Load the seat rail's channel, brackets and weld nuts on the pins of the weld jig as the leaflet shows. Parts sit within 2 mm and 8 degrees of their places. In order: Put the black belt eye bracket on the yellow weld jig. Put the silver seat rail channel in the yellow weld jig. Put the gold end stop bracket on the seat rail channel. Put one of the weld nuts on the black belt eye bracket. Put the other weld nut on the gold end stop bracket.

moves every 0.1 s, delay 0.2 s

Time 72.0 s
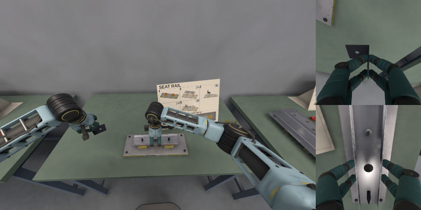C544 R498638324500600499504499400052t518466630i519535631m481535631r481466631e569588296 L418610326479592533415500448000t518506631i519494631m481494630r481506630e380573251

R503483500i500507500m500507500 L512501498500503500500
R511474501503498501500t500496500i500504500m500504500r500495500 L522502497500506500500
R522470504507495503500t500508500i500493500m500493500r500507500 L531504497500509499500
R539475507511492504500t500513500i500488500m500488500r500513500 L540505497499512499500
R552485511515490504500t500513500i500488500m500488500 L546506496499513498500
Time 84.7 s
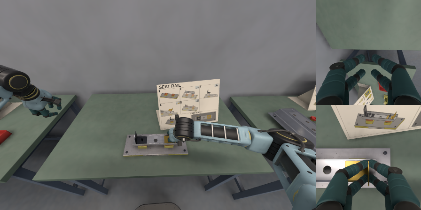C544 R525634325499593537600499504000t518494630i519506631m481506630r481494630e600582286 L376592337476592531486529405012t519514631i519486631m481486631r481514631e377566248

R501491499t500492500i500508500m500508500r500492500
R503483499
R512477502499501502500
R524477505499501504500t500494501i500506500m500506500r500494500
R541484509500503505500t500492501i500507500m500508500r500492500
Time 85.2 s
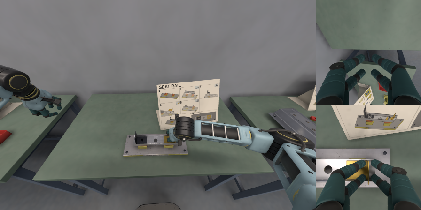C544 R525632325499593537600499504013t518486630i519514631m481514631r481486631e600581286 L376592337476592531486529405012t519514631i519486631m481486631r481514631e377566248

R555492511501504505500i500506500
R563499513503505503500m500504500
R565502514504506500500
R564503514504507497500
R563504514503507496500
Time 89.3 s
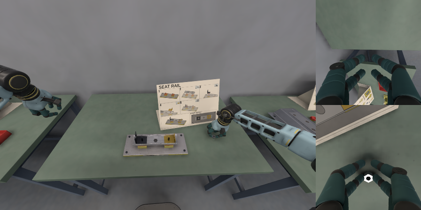C544 R591650341502600508598500480012t519486631i519513630m481516631r481483631e618573269 L376592337476592531486529405012t519514631i519486631m481486631r481514631e377566248

R500471499
R500474499r500503500
R500483499
Rm500497499r500503499
hold
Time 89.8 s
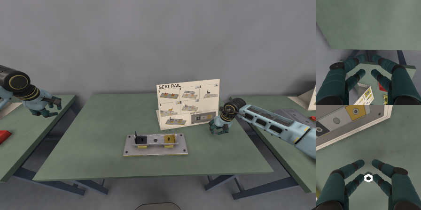C544 R590640341502600509598500480014t518484631i519515631m481517632r481484632e620570267 L376592337476592531486529405012t519514631i519486631m481486631r481514631e377566248

hold
R498491499501502500500m500496499
R493482498503505500500r500503499
R479472496505508500500
R464468493506511500500
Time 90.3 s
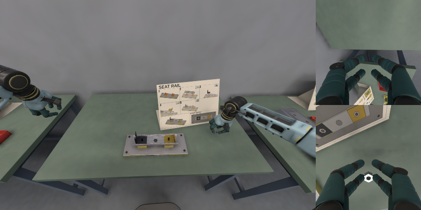C544 R590638341502600509598500479014t518484631i519515631m481516632r481484632e620569267 L376592337476592531486529405012t519514631i519486631m481486631r481514631e377566248

R449471491507513501500r500504498
R440477490508514502500m500496498
R435484489507515504500
R434489489506515505500
R434492488504515507500m500495499e479511527
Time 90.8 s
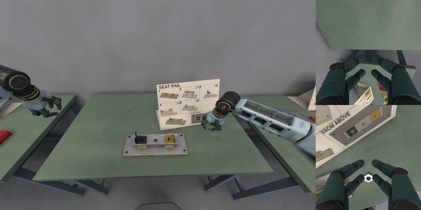C544 R572626339503598519593504463014t518484631i519515631m481516631r481484631e620568269 L376592337476592531486529405012t519514631i519486631m481486631r481514631e377566248

R433495488503514507500e475511530
R433497489502514508500r500504499
R432498489500514508500
R433499489498514507500r500505499
R433499489496514506500m500495498
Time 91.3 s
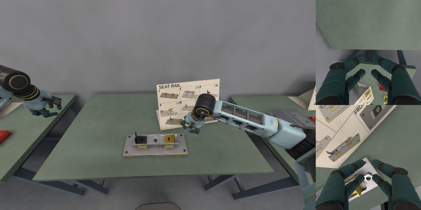C544 R542623334499597524581515444014t518484631i519515631m481516631r481484631e610573280 L376592337476592531486529405012t519514631i519486631m481486631r481514631e377566248

R433500489494515504500
R432500490493515503500
R432501489493515501500
R433501489492515499500r500506498
R435503489492515496500
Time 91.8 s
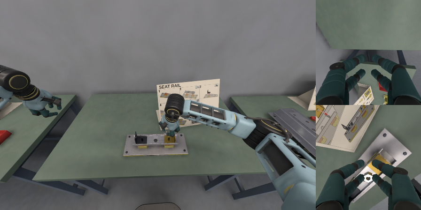C544 R512623330498599517565514426014t518484631i519515631m481515631r481484631e589579294 L376592337476592531486528405012t519514631i519486631m481486631r481514631e377566248

R439505490493514495500
R451507492495511495500
R466507494497508496500r500506498
R483505496
R495503498499502500500
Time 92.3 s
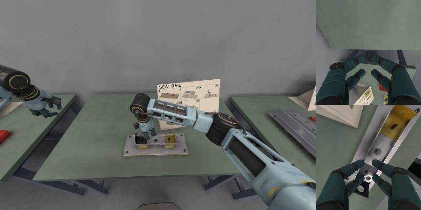C544 R487626326507600505549501413014t518484631i519515631m481516631r481484631e558580300 L376592337476592531486529405012t519514631i519486631m481486631r481514631e378566248

hold
Rr500507498
hold
hold
Rm500494498
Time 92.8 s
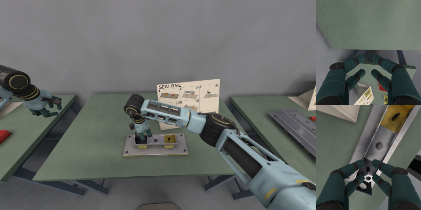C544 R484627325508600504547500412014t518484631i519515631m481516631r481484631e552579300 L376592337476592531486529405012t519514631i519486631m481486631r481514631e377566248

hold
R502499500
hold
hold
hold
R501502499m500493498
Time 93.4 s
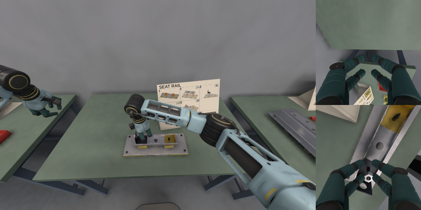C544 R484627325508600504547500412014t518484631i519515631m481516631r481485631e552579300 L376592337476592531486529405012t519514631i519486631m481486631r481514631e377566248

R502505499501499500500
R502509499
R502511499
R501514499
R501514499
R501513499
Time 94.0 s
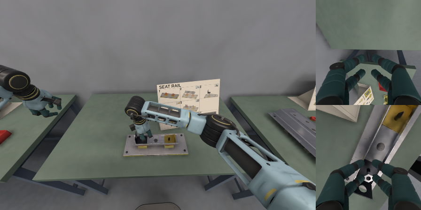C544 R484630326508600505548500412014t518484631i519515631m481516631r481485631e553580300 L376592337476592531486529405012t519514631i519486631m481486631r481514631e378566248

R501510499t500496500i500505500m500498498r500502498
R501506499m500499498r500501498
R501503499m500499498r500500498
Rm500500499r500500498
R501498499t500499500r500499499
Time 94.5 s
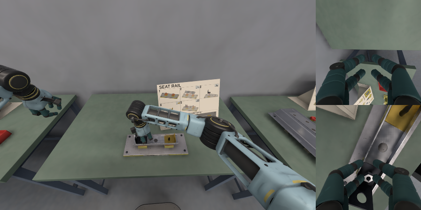C544 R484635326508600505548500412020t518482631i519518631m481516631r481484631e553582299 L376592337476592531486529405012t519514631i519486631m481486631r481514631e378566248

R501490499m500501500
R502479499500499501500m500501500r500499500
R504463499502496502500m500502501r500498501
R507449499505491502500t500494500i500506500m500508501r500492502
R517442500508486503500t500487500i500513500m500515501r500485502e526465512
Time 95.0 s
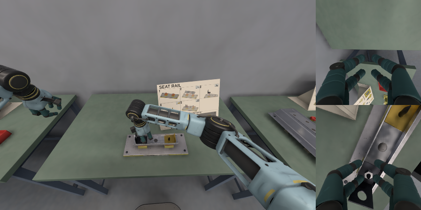C544 R484632326507600505548501412024t518480631i519520631m481517630r481483629e553581299 L376592337476592531486529405012t519514631i519486631m481486631r481514631e378566248

R530443500509483503500e540463510
R545451501510481503500r500491500
R555460502511480502500i500504500
R563471504512480501500m500502500
R567479504512480500500
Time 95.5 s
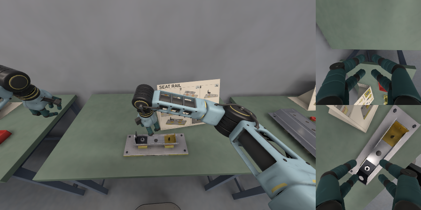C544 R492610326501599517564513424048t518468631i519531631m481531631r481469631e567570303 L376592337476592531486529405012t519514631i519486631m481486631r481514631e378566248

R567486504512481500500
R565492503512483499500
R553496502510486499500
R539498501507490499500
R522499501504494499500
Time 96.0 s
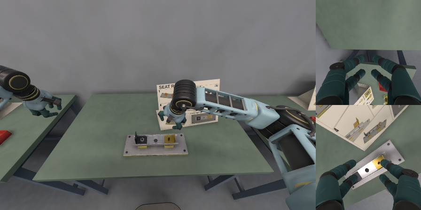C544 R519601329491594534582526449050t518467631i519533631m481533631r481467631e597566293 L376592337476592531486529405012t519514631i519486631m481486631r481514631e377566248

hold
R503500500
hold
hold
hold
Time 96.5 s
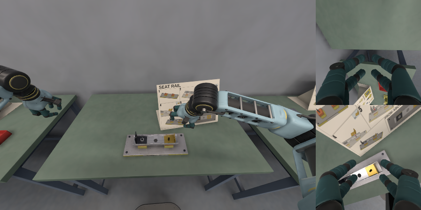C544 R529601330489591540587529459050t518467631i519533631m481533631r481467631e607565286 L376592337476592531486529405012t519514631i519486631m481486631r481514631e377566248

B502501494
B506502482
B511503469
B515504457
B518506447
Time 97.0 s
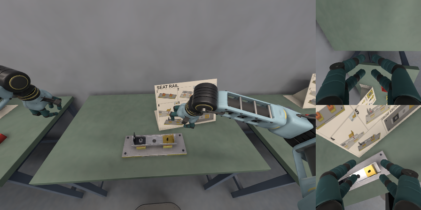C544 R529600330489591540587528459050t518467631i519533631m481533631r481467631e606565287 L376592337476592531486529405012t519514631i519486631m481486631r481514631e377566247

B521506438
B524507430
B526507425
B527507422
B527507422
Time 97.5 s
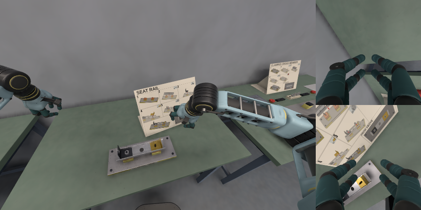C544 R529601330489591540587528459050t518467631i519533631m481533631r481467631e606565288 L376592337476592531486529405012t519514631i519486631m481486631r481514631e377566243

B527507423
B525507427
B523507433
B520506441
B517505451
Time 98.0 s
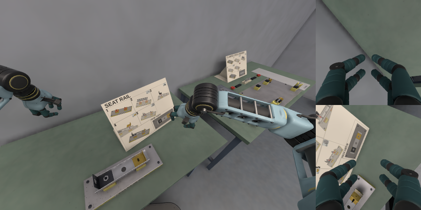C544 R529601329489591539587528459050t518467631i519533631m481533631r481467631e606565287 L376592337476592531486528405012t519514631i519486631m481486631r481514631e377566243

B513504462
B509503474
B504501487
hold
hold
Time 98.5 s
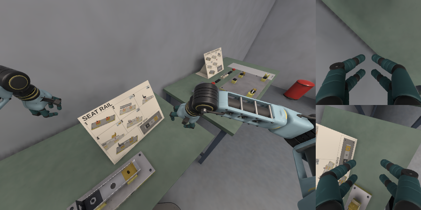C544 R529601329489591539587528459050t518467631i519533631m481533631r481467631e607565285 L376592336476592531486528405012t519514631i519486631m481486631r481514631e377566246

hold
hold
hold
hold
hold
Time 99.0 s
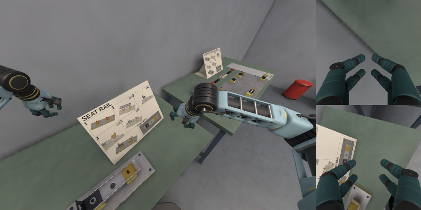C544 R529601330489591539587528459050t518467631i519533631m481533631r481467631e607565286 L376592337476592531486529405012t519514631i519486631m481486631r481514631e377566248

hold
R501500499 L501500498
R501505499e499505500 L501504499e501506502
R501512499e499512500 L501511499e501513502
R501520499e500519500 L501520499e500519501
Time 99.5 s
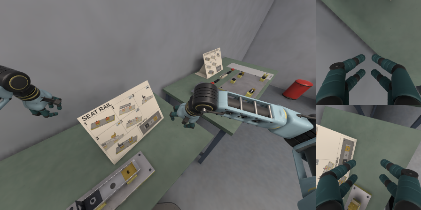C544 R529601330489591540587528459050t518467631i519533631m481533631r481467631e607565286 L376592337476592531486529405012t519514631i519486631m481486631r481514631e377566248

R501527499e500525500 L501527499e500524500
R501528499e500527500 L501528499e500526501
R501528499e500528500 L501528499e500528501
R501528499e499528500 L501527499e501528501
R500524499e499524501 L501523499e501525501
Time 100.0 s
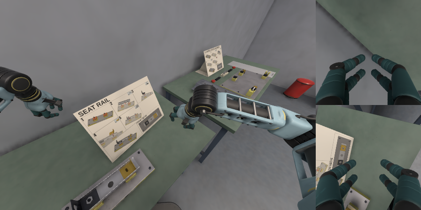C544 R529602330489591539587528459050t518467631i519533631m481533631r481467631e607564285 L376594337476592531486529405012t519514631i519486631m481486631r481514631e377565248

R500522499e499523501 L501522498e500523501
R501523499e500524501 L501523499e500525501
R501525499e500527500 L500525499e501528502
R501524499e500525500 L500523499e501526502
R501522499e499523501 L501522499e501524501
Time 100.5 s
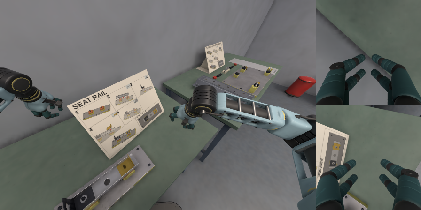C544 R529602330489591539587528459050t518467631i519533631m481533631r481467631e607565286 L376594337476592531486529405012t519514631i519486631m481486631r481514631e377565247

R501522499e500523501 L501521499e500523502
R501519499e499523501 L501518498e501525503
R501512499e499517501 L501511498e501519503
L501505499
hold
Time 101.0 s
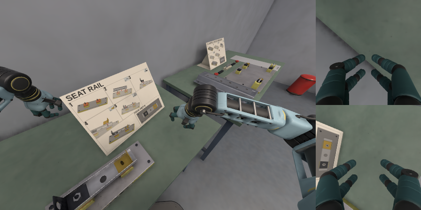C544 R529602330489591540587528459050t518467631i519533631m481533631r481467631e607565286 L376593337476592531486529405012t519514631i519486631m481486631r481514631e377565248

hold
hold
L501501500501501498500
L501503501503502495500
L502505502506503490500
L503507503509504486500
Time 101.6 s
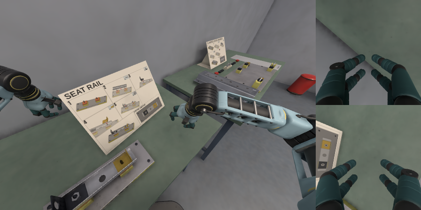C544 R529601330489591539587528459050t518467631i519533631m481533631r481467631e607566286 L376593337477592531486529405012t519514631i519486631m481486631r481514631e377566248

L504508505511505483500
L505509507511504481500
L507508509512503480500
L508509510511502479500
L510509511511500479500
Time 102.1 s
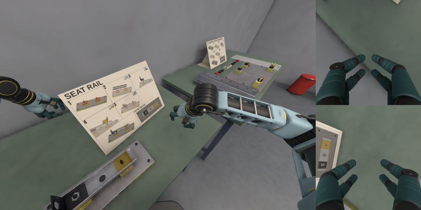C544 R529601330489591539587528459050t518467631i519533631m481533631r481467631e607566286 L378596340497590543488543410012t519514631i519486631m481486631r481514631e375564241

L511510512510499479500
L513509513509497478500
L514509515508496478500
L516509516507495478500
L517509516505495478500
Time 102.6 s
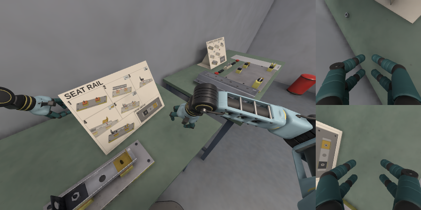C544 R529601330489591539587528459050t518467631i519533631m481533631r481467631e607566286 L383600345524579556504557418012t519514631i519486631m481486631r481514631e375564238

L519508517503494478500
L520508518501493478500
L521508519500492478500e507518515
L522507519498492479500e508517516
L522506519497491479500e509517517
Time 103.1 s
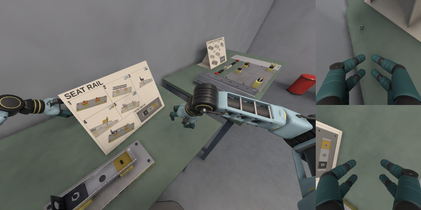C544 R529601330489591539587528459050t518467631i519533631m481533631r481467631e607566286 L390604353543564564530556423012t519514631i519486631m481486631r481514631e377572242

L523505519495491480500
L523505519494491480500
L523505519493491480500
L524504520492491480500
L524504520491491481500
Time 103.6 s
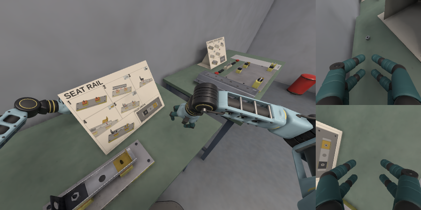C544 R529601330489591540587528459050t518467631i519533631m481533631r481467631e607565286 L400606362553552567555538426012t519514631i519486631m481486631r481514631e381579249

L523504519491491482500
L522503517491491484500
L518502513492493487500
L513501509494495491500
L507500505497497495500
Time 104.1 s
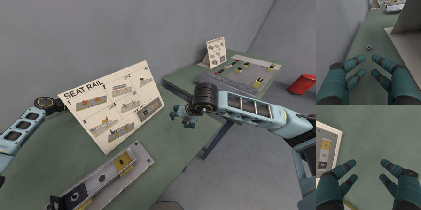C544 R529601330489591539587528459050t518467631i519533631m481533631r481467631e607565286 L409608371558545568572510431012t519514631i519486631m481486631r481514631e386584257

hold
hold
hold
L505499504
L512500511
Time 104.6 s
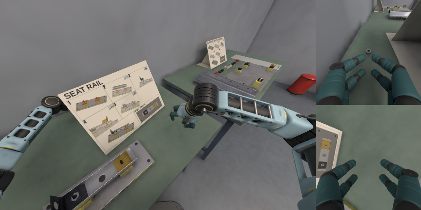C544 R529601330489591539587528459050t518467631i519533631m481533631r481467631e607565286 L413609374559544568576500435012t519514631i519486631m481486631r481514631e388585260

L522501523
L530502532
L535503537
L536504538
L532504533
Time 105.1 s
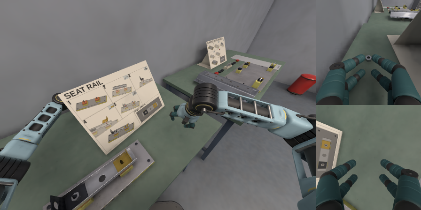C544 R529601330489591539587528459050t518467631i519533631m481533631r481467631e607565286 L420610382559544567575500434012t519514631i519486631m481486631r481514631e393586267

L526503527
L518502518
L511501511
L506500505
hold
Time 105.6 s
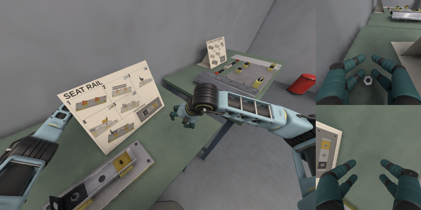C544 R529601330489591539587528459050t518467631i519533631m481533631r481467631e607565285 L431612395559544567575500434012t519514631i519486631m481486631r481514631e407584280

hold
R500500499
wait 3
L500499498
L499499498
hold
hold
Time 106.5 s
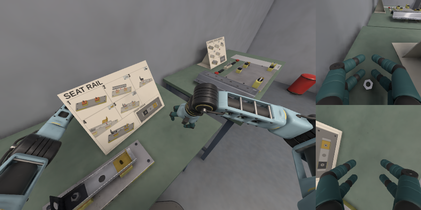C544 R529601330489591539587528459050t518467631i519533631m481533631r481467631e607565285 L432612396559544568576500435012t519514631i519486631m481486631r481514631e408583282

hold
L501501499
L501503499
L502506499
L501509498
L498508495
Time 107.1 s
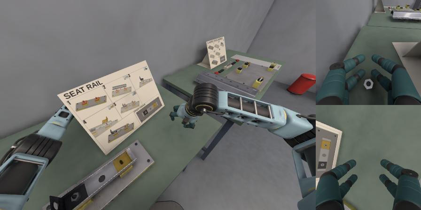C544 R529601330489591539587528459050t518467631i519533631m481533631r481467631e607565285 L432613396559544568576500434012t519514631i519486631m481486631r481514631e409583282

L495505491501501500500
L489502485
L483501480
L478500474e474505477
L474499469e471504473
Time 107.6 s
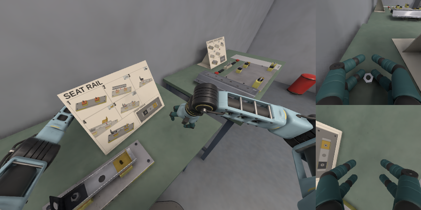C544 R529601330489591539587528459050t518467631i519533631m481533631r481467631e607565285 L430615393559544568575501434012t519514631i519486631m481486631r481514631e407585280

L471499466
L470499465
L470499465500501499500
L470499465
L470499466500502500500
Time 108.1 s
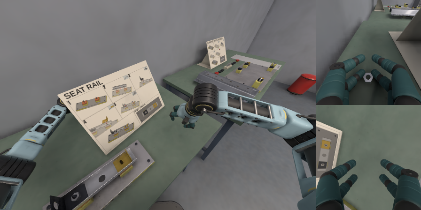C544 R529601330489591539587528459050t518467631i519533631m481533631r481467631e607565286 L418616380559544568575501434012t519514631i519486631m481485631r481514631e395588268

L470499466
L470499465
L470499465
L470499465500501499500
L470499466
